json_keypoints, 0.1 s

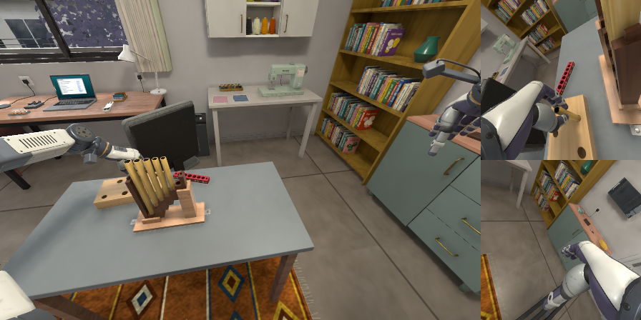R 625 -369 1120, 0 0 -100, 87 -50 0, 96, tips 15 -12 123, 21 106 124, 4 106 125, -13 107 122, -28 104 102. L 540 544 883, 0 0 -100, -77 64 0, 7, tips 15 -35 124, 24 -56 126, 5 -58 125, -10 -41 61, -21 -39 55. Base. Camera 134 21 1360, 77 19 -61, 24 -97 0
{"right": {"points": [625.2, -369.2, 1240.4, 575.0, -340.5, 1120.3, 675.6, -398.2, 1120.4], "thumb": [14.9, -12.0, 123.1], "index": [21.1, 105.6, 124.2], "middle": [3.9, 106.3, 125.3], "ring": [-12.5, 106.7, 121.6], "little": [-28.1, 104.4, 102.2]}, "left": {"points": [540.2, 543.9, 1002.5, 529.9, 552.2, 882.5, 550.8, 534.9, 882.5], "thumb": [15.2, -35.3, 124.0], "index": [23.6, -56.4, 125.7], "middle": [5.5, -58.5, 125.4], "ring": [-9.5, -40.5, 60.6], "little": [-20.8, -39.3, 54.6]}, "base": [0.0, 0.0, 0.000]}

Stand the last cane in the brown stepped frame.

{"right": {"points": [625.2, -369.2, 1240.4, 574.9, -340.4, 1120.3, 675.5, -398.2, 1120.4]}, "left": {"points": [540.0, 544.9, 1008.5, 532.4, 550.9, 888.5, 547.8, 538.1, 888.5], "thumb": [15.3, -46.4, 120.1], "index": [22.6, -49.4, 122.7], "middle": [5.5, -52.5, 122.4], "ring": [-9.5, -40.6, 58.5], "little": [-20.6, -39.3, 53.1]}}
